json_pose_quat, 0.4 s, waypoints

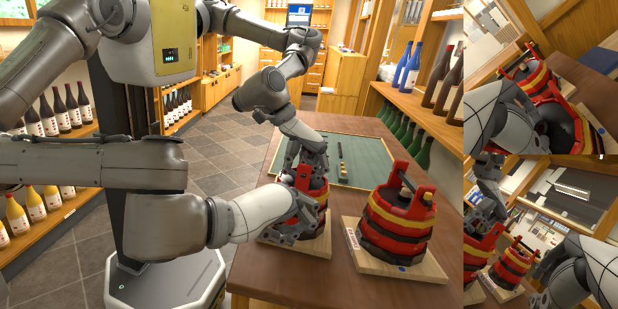R 603 -371 969, 46 47 -75, 53 53 66, 21, tips 16 32 134, 26 69 136, 7 69 136, -11 43 71. L 572 -150 945, 1 -1 -100, -99 -13 -1, 9, tips 17 -33 122, 18 -70 123, 7 -48 68, -11 -46 60. Base. Camera 642 -735 1267, -36 83 -43, 91 42 4
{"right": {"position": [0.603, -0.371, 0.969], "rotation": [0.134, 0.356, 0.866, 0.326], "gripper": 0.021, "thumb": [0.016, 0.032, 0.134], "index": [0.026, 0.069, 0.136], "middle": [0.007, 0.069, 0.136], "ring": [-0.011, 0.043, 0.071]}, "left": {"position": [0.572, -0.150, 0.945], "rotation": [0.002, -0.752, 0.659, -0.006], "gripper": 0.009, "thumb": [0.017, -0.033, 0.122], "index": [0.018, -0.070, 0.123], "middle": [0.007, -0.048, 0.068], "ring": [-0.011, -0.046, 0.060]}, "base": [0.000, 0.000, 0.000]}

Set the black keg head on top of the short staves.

{"right": {"thumb": [0.015, 0.032, 0.134], "ring": [-0.011, 0.043, 0.072]}, "left": {"gripper": 0.019, "thumb": [0.016, -0.026, 0.122], "index": [0.018, -0.076, 0.123], "middle": [0.007, -0.047, 0.072], "ring": [-0.011, -0.045, 0.063]}}
